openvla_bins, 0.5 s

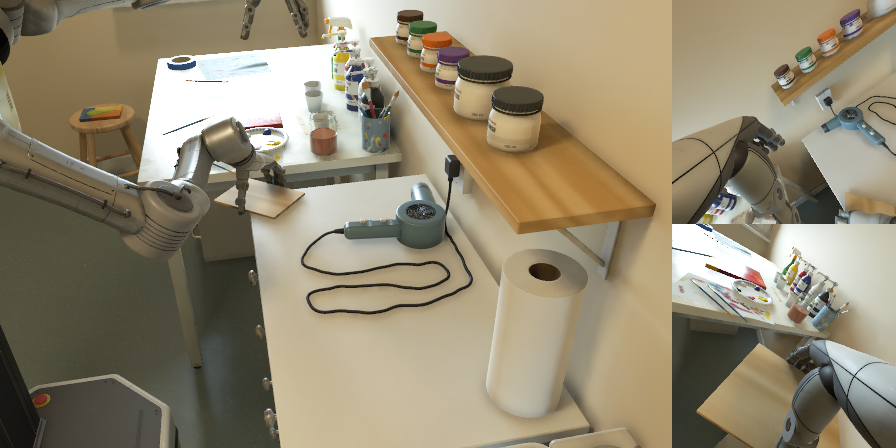R -191 -66 1497, -2 83 56, 49 -48 72, 104, tips 8 -18 128, 25 121 130, 6 121 130, -11 120 128. L -131 -405 1320, 3 84 54, -98 12 -14, 104, tips 9 10 133, 25 -112 135, 7 -113 135, -11 -113 131. Camera 1553, -3 -84 -54

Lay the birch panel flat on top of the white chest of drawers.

140 108 88 128 142 137 255 128 128 128 128 128 128 128 128 128 128 128 128 128 128 128 128 128 128 255 128 128 128 128 128 128 128 128 128 128 128 128
